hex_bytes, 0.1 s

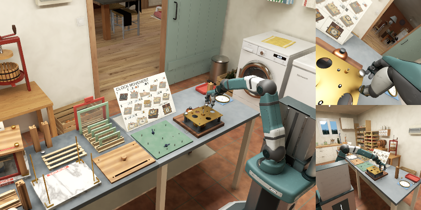R 399 1077 1757, 0 100 0, -41 0 91, 35, tips 16 23 125, 22 76 126, 4 71 125. Base. Camera 1186, 2 53 85, 100 -3 0

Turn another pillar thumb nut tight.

826879807800800800B0D8008008007F27EE7FA80281E80D800800800
